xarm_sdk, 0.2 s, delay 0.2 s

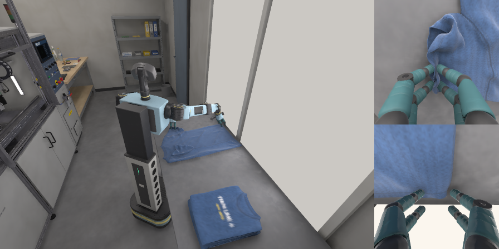R 638 -466 843, 23 -33 -91, 79 61 -2, 46, tips 18 -30 131, 19 33 131, -19 31 131, -19 -31 131. L 383 -35 837, -5 -2 -100, -92 -38 5, 0, tips 18 6 132, 19 -10 132, -19 -10 132, -19 6 132. Base. Camera -853 -682 1810, 77 31 -56, 38 -93 1
right.set_servo_cartesian([637.6, -465.5, 843.5, -178.6, 24.0, 128.3])
right.set_gripper_position(353)
right.move_thumb(18.5, -30.0, 131.4)
right.move_index(18.6, 32.7, 131.1)
right.move_middle(-18.6, 31.1, 131.0)
right.move_ring(-18.6, -31.1, 131.1)
left.set_servo_cartesian([382.9, -34.8, 837.3, 177.1, -0.1, -67.5])
left.set_gripper_position(0)
left.move_thumb(18.5, 5.9, 132.0)
left.move_index(18.6, -9.6, 131.6)
left.move_middle(-18.6, -10.3, 132.2)
left.move_ring(-18.6, 6.2, 132.0)
base.move(0.0, 0.0, 0.0)

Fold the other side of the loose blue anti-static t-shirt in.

right.set_servo_cartesian([632.4, -469.9, 842.1, -178.3, 24.0, 128.4])
right.set_gripper_position(244)
right.move_thumb(18.5, -21.2, 131.4)
right.move_index(18.6, 26.3, 131.1)
right.move_middle(-18.6, 23.6, 131.1)
right.move_ring(-18.6, -23.6, 131.1)
left.set_servo_cartesian([383.4, -34.9, 836.0, 177.1, -0.1, -67.5])
left.move_thumb(18.4, -24.9, 111.1)
left.move_index(18.6, 32.0, 98.8)
left.move_middle(-18.6, 32.3, 98.3)
left.move_ring(-18.6, -34.5, 98.2)
base.move(0.1, 0.0, 0.0)
